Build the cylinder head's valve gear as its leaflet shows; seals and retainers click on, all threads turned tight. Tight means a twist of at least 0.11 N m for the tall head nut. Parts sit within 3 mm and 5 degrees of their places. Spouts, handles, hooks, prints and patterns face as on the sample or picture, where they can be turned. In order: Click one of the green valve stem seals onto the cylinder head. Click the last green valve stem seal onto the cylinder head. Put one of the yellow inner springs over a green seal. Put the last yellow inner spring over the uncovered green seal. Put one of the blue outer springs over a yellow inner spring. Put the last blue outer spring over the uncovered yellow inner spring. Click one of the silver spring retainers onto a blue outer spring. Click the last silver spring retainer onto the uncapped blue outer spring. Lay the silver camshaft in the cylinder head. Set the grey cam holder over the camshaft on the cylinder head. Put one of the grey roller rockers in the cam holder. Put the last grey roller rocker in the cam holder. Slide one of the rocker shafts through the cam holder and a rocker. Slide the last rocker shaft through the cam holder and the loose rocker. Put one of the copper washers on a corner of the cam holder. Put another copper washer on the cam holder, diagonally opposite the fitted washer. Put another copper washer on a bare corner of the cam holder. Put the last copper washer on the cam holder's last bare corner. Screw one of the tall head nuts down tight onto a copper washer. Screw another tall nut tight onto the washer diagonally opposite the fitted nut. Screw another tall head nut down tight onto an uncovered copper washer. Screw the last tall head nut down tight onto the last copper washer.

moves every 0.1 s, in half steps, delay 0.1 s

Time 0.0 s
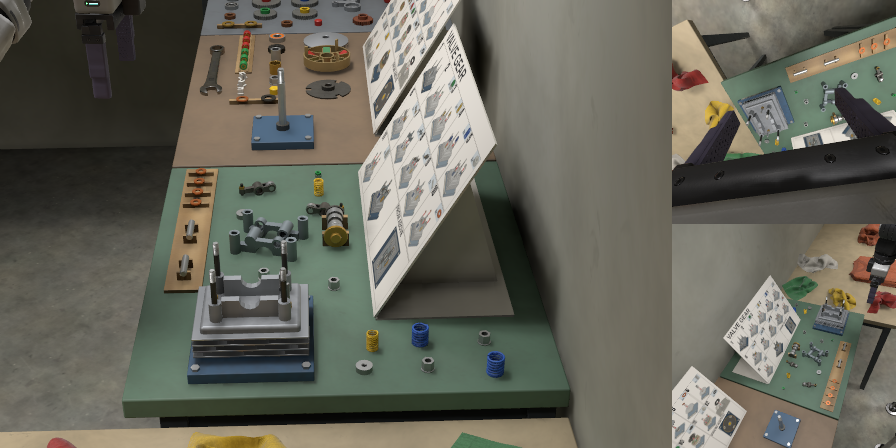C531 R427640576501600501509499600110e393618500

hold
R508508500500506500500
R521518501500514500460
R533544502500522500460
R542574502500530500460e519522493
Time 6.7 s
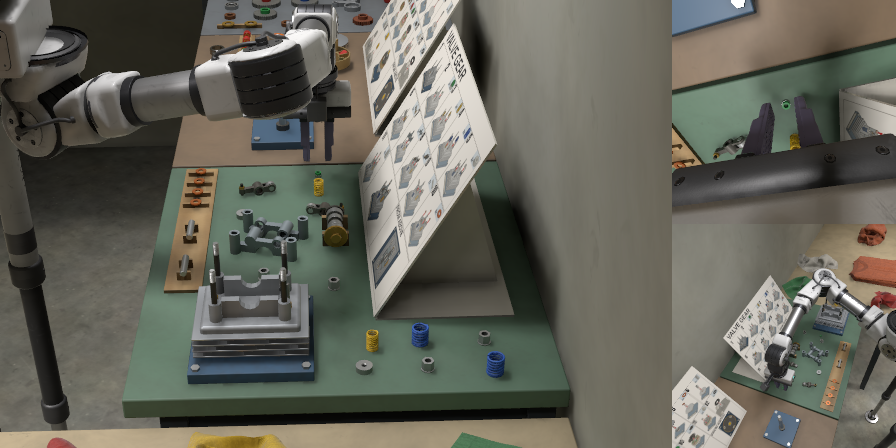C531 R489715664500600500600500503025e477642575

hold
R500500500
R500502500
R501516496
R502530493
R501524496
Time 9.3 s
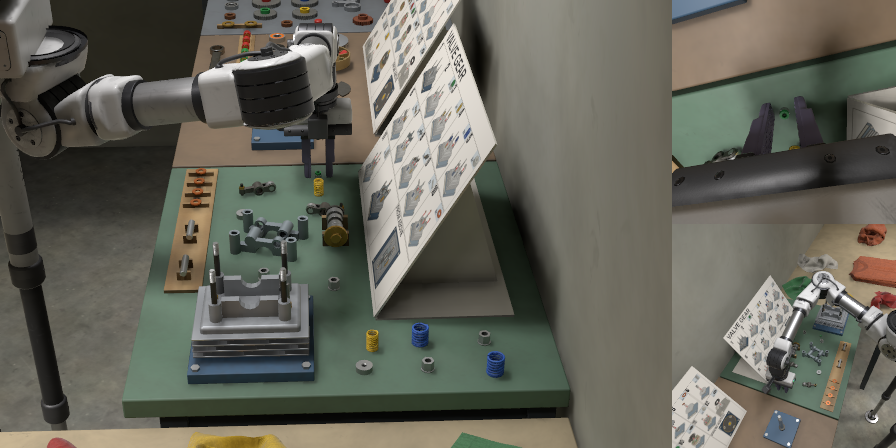C531 R490723663500600500600500503025e478646575

hold
hold
hold
hold
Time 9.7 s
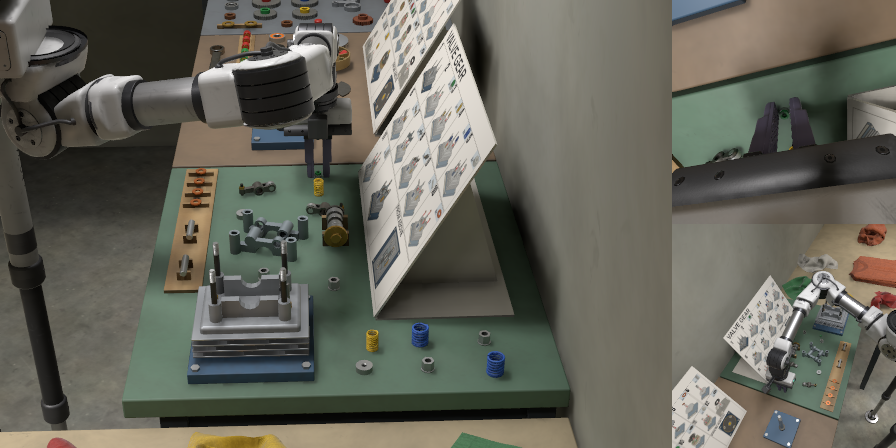C531 R490723662500600500600500502011e478646575

hold
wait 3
R498478492
R497456480
R496442452
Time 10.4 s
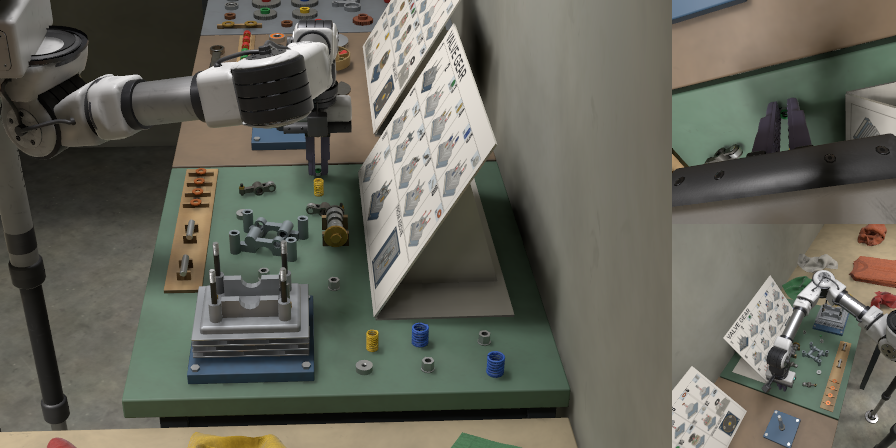C531 R489720661500600501600500502010e477645574

R495442425498500500500
R493446407
R492450403
R491454401e433492414
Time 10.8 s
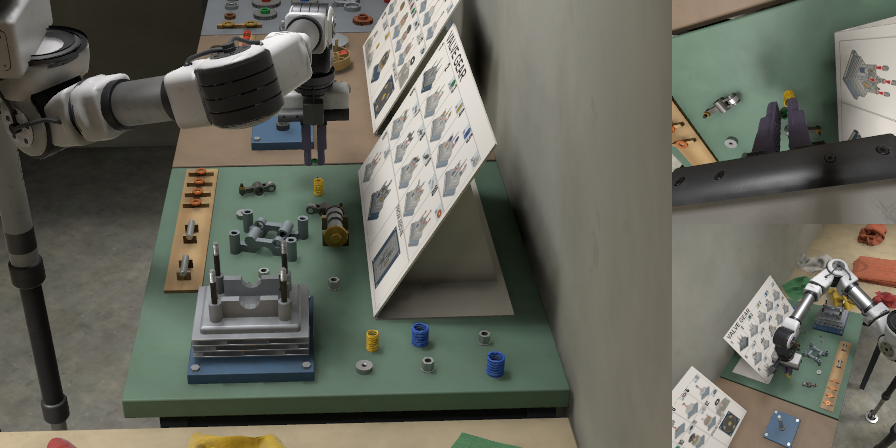C531 R488709648501600500600499502010e468638561

R493456401e437524413
R493460399e434532418
R493462399
R492462397
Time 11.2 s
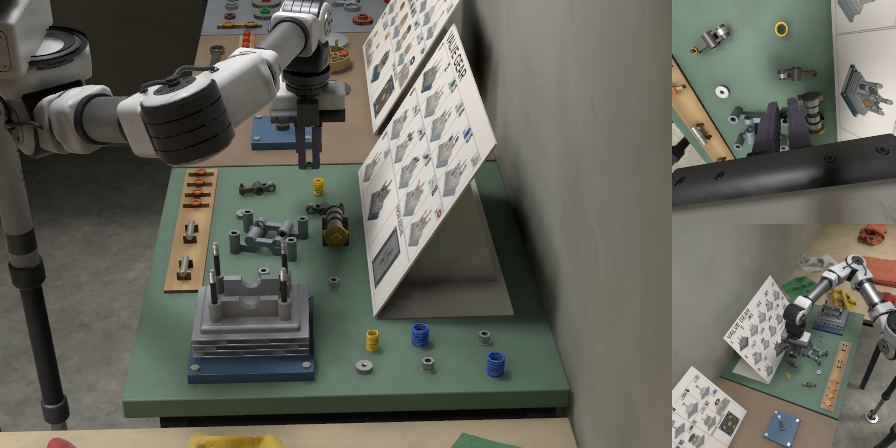C531 R487699624501600500600499502010e454641543

R492462397
R492466397
R492468397e410494455
R492468397e412494462
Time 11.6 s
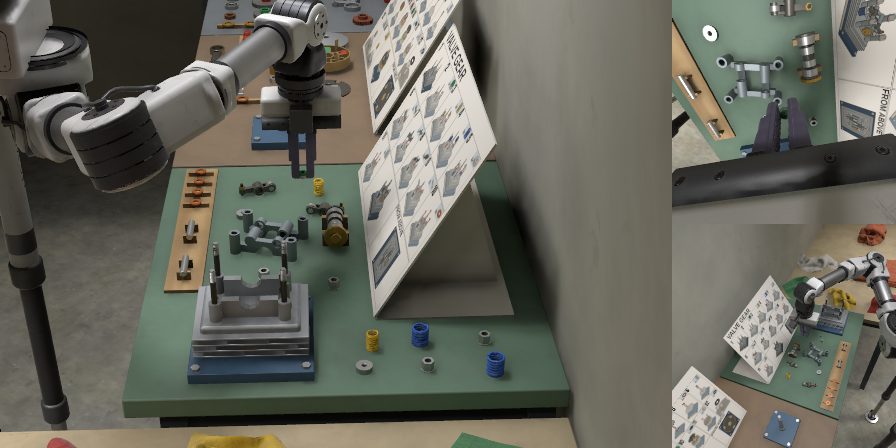C531 R485691603501600500600499502010e436642529

R494468394e416500468
R494474394
R493476392
R493478392
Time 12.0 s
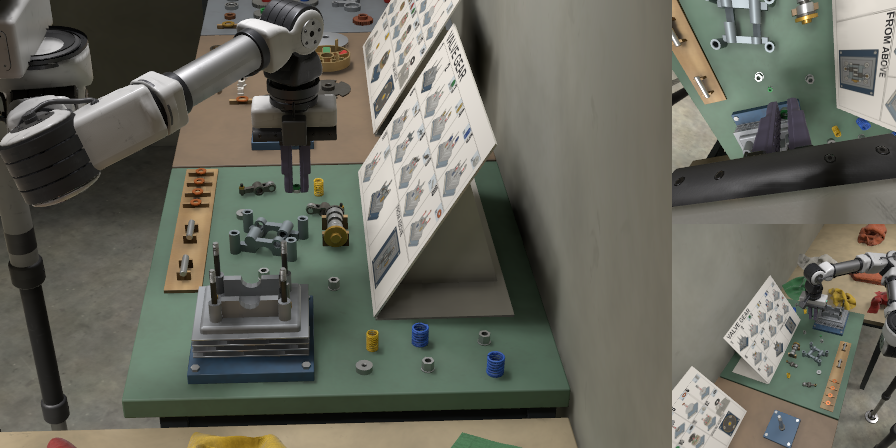C531 R484686583501600500600499502010e418642522

R493482392e431500489
R493488392500500500500e429480497
R491500393e435476502
R493526409e450502496
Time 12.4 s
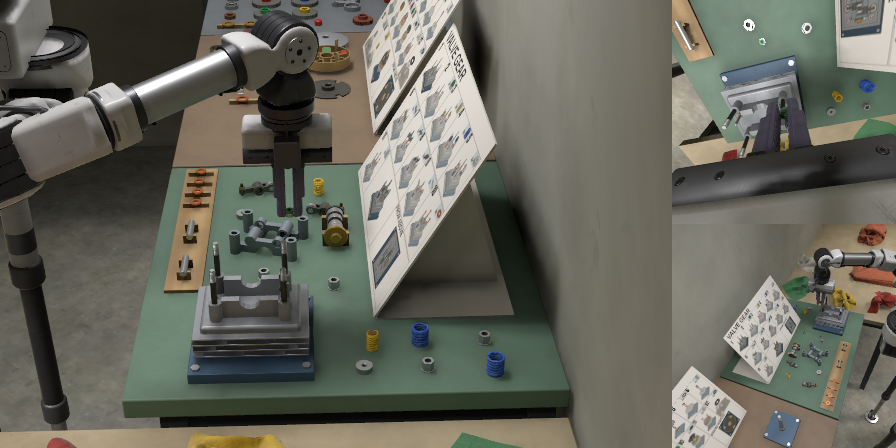C531 R482682560500600500600500503010e404642519

R495552431
R497564464
R499558488
R500534500
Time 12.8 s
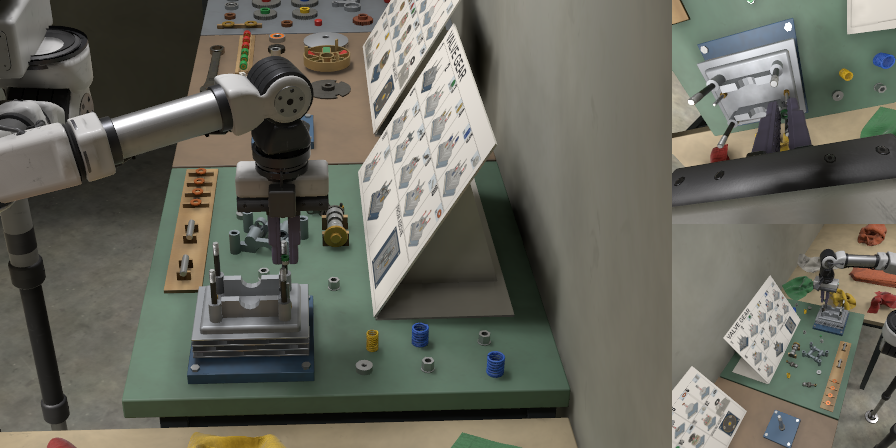C531 R481692545500600500600500502010e396646518

hold
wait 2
R500500498
R502504493
R504506493
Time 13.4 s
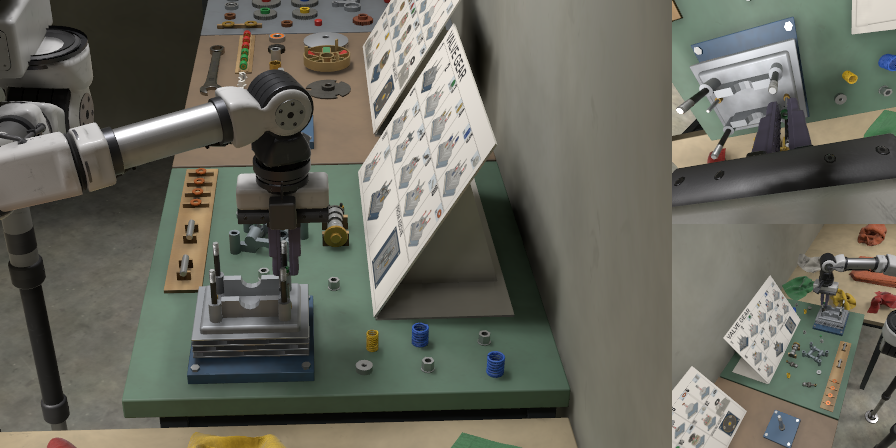C531 R481695545500600500600500502010e396648518

R503508497
R500510500
R500512500
R500510500
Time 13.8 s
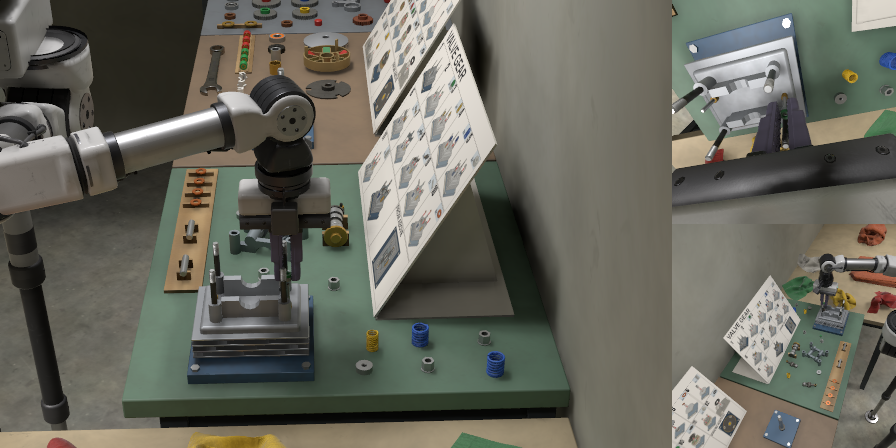C531 R482697544500600500600500502010e396649517

R500510500
R500512500
R500514500
R500512500
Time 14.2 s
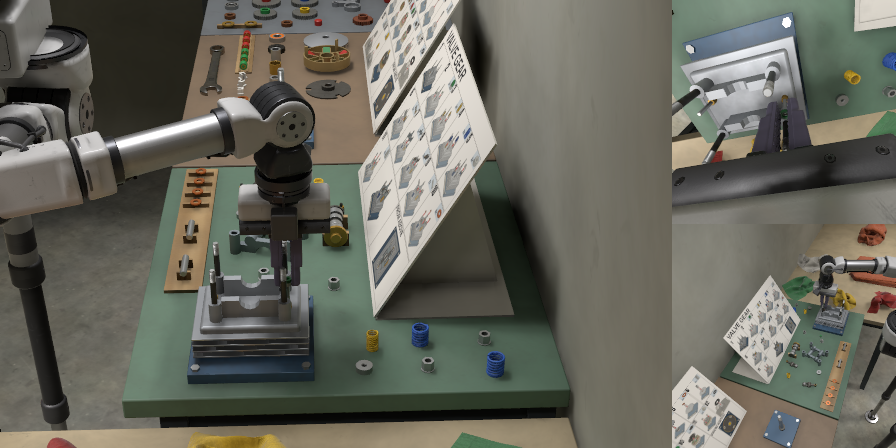C531 R482698544500600500600500502010e396650517

R500510500
R500510500
R500510500
R500510500
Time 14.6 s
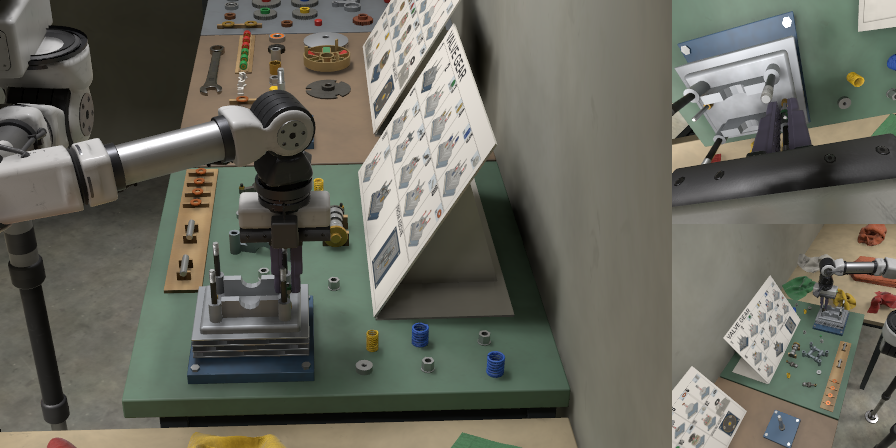C531 R482701544500600500600500502010e396651517

R500512500
R500512500
R500512500
R500508500
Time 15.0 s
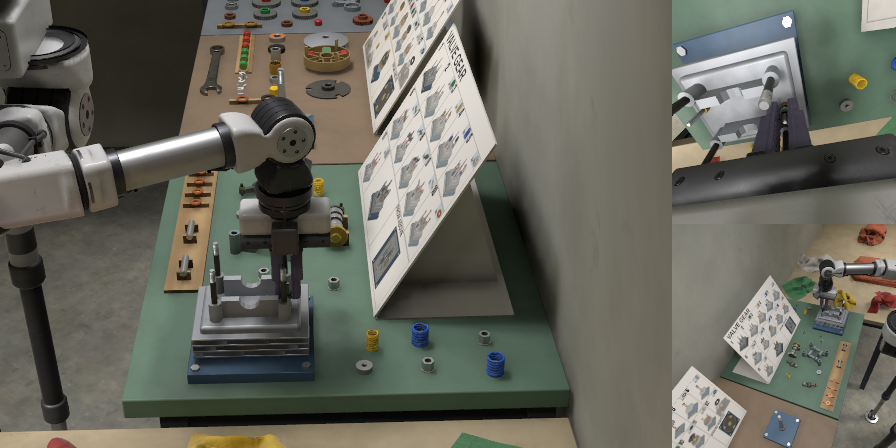C531 R482703544500600500600500502010e396652517

hold
hold
R500500500500500500510
R500500500500500500505
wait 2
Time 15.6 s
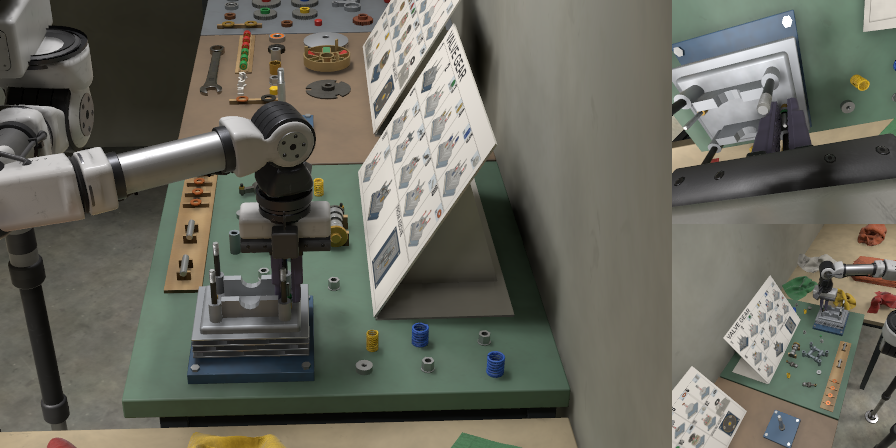C531 R482705544500600500600500502010e396653517

hold
R500490500
R500482498
R499484496
